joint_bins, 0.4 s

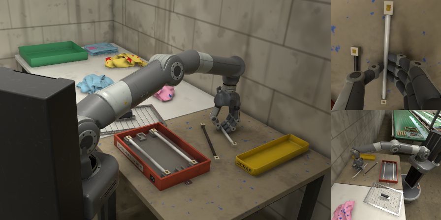R joints 20 71 -13 36 -13 89 4, 756 -309 24, -1 2 -100, 52 -85 -2, 8, tips 0 -17 177, 30 14 179, 0 14 179, -30 14 178. Torso joints 714. Base. Camera -610 -473 751, 85 27 -44, 33 -94 5

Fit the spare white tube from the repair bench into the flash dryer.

127 121 128 136 128 127 128 0 128 144 120 128 119 124 128 119 124 128 119 125 128 128 128 128
